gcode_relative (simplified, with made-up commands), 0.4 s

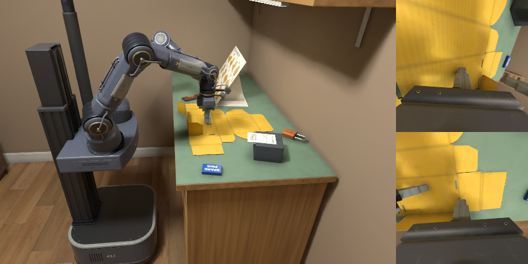R 513 -127 91, 0 0 -100, 1 -100 0, 0. L 543 -5 16, 1 -65 -76, -1 -76 65, 0. Base. Camera 356 -1160 626, 10 86 -50, 99 -10 2

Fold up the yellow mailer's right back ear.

T1 G91 G1 X66.6 Y-46.0 Z-34.5 A0.0 B-1.9 C0.0 S0.0
